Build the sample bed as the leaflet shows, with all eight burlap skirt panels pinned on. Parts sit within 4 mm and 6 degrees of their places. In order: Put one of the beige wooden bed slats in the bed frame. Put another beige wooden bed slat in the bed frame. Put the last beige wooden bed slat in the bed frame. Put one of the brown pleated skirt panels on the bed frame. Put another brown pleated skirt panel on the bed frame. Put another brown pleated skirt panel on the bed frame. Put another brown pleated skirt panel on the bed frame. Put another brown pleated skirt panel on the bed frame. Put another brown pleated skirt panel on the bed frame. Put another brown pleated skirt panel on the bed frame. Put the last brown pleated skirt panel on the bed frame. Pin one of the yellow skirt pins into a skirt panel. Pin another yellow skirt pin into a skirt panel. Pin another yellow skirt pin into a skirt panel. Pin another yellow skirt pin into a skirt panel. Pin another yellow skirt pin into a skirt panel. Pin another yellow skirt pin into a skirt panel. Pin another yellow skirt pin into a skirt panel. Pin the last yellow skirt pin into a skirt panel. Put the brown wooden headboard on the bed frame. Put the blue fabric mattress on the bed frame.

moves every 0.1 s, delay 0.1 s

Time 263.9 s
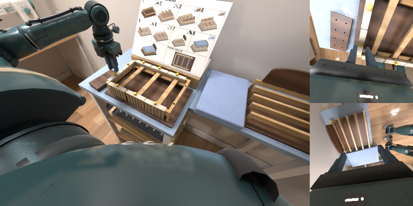C551 R623530310500600500448500414090e605487238 L453583369500600500581501441024e397539319 E531552

R500500500500500500460 L504469494499533500500
R500500500500500500460 L505474492500535500500
R500500500500500500467 L507476489500536500500
L509479486499536500500
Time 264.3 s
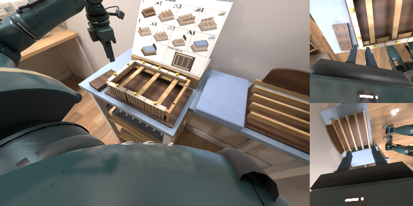C552 R623530310500600500448500414054e605487238 L454569367500600501547501412024e399538321 E531552

L510481485499535500500e502495504
L512485482500535500500
L513488479500535500500
L514493478499535500500
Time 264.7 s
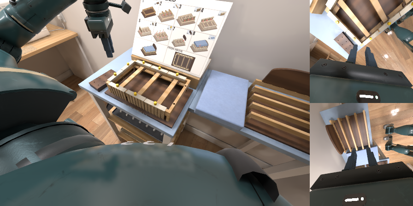C552 R623530310500600500448500414030e605487238 L458561360500600501498501400024e400536322 E531552

L515496478499535500500
L515499477500535500500
L515500476500535500500
L515500476499535500500
